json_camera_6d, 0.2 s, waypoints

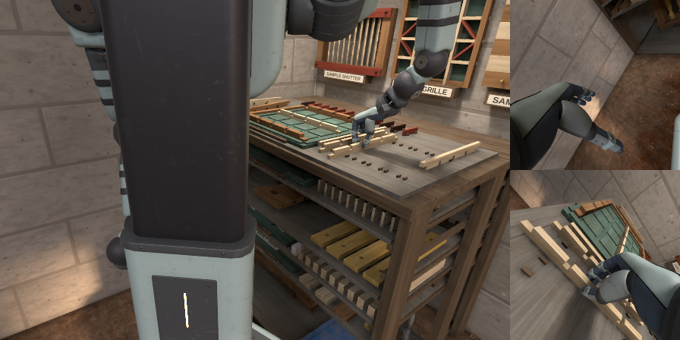R 302 -77 913, -3 92 40, -58 -34 74, 7, tips 13 28 105, 20 47 106, 5 47 106, -8 34 56. L -350 304 932, -5 89 46, 34 45 -82, 81, tips 13 10 103, 18 -89 104, 3 -89 105, -11 -90 102. Base. Camera 1150, 3 -92 -40
{"right": {"position": [0.302, -0.077, 0.913], "rotation": [-0.812, 0.207, -0.545, -0.582, -0.343, 0.737], "gripper": 0.007, "thumb": [0.013, 0.028, 0.105], "index": [0.020, 0.047, 0.106], "middle": [0.005, 0.047, 0.106], "ring": [-0.008, 0.034, 0.056]}, "left": {"position": [-0.350, 0.304, 0.932], "rotation": [0.939, -0.113, 0.326, 0.341, 0.451, -0.825], "gripper": 0.081, "thumb": [0.013, 0.010, 0.103], "index": [0.018, -0.089, 0.104], "middle": [0.003, -0.089, 0.105], "ring": [-0.011, -0.090, 0.102]}, "base": [0.000, 0.000, 0.000]}

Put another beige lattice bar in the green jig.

{"right": {"position": [0.303, -0.077, 0.913], "rotation": [-0.813, 0.207, -0.544, -0.581, -0.341, 0.739], "gripper": 0.000, "thumb": [0.014, 0.037, 0.102], "index": [0.019, 0.044, 0.104], "middle": [0.005, 0.044, 0.103], "ring": [-0.008, 0.034, 0.054]}, "left": {"position": [-0.350, 0.304, 0.932], "rotation": [0.939, -0.113, 0.326, 0.341, 0.451, -0.825], "gripper": 0.081, "thumb": [0.013, 0.010, 0.103], "index": [0.018, -0.089, 0.104], "middle": [0.003, -0.089, 0.105], "ring": [-0.011, -0.090, 0.102]}, "base": [0.000, 0.000, 0.000]}
